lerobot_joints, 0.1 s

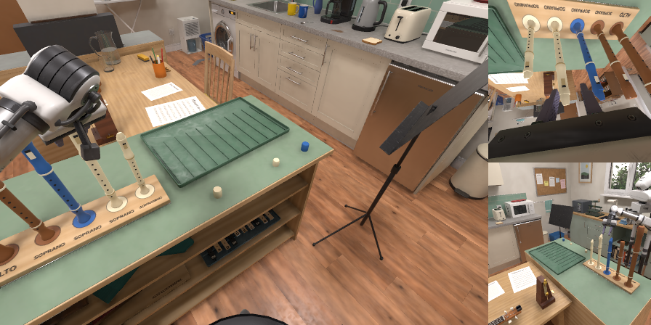R joints -97 97 68 115 -65 -94 -69, 644 389 338, 38 57 -73, -83 56 0, 40. Torso joints 668. Base. Camera 253 4 644, 72 3 -69, 5 -100 0
{"j1.pos": -97.0, "j2.pos": 97.4, "j3.pos": 67.7, "j4.pos": 114.5, "j5.pos": -64.9, "j6.pos": -94.2, "j7.pos": -69.5, "grip.pos": 37, "t1.pos": 668.0, "forward.pos": 0.0, "left.pos": 0.0, "turn_left.pos": 0.0}

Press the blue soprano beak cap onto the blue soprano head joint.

{"j1.pos": -91.9, "j2.pos": 97.4, "j3.pos": 69.8, "j4.pos": 116.4, "j5.pos": -64.3, "j6.pos": -95.0, "j7.pos": -73.5, "grip.pos": 37, "t1.pos": 668.6, "forward.pos": 0.0, "left.pos": 0.0, "turn_left.pos": 0.0}
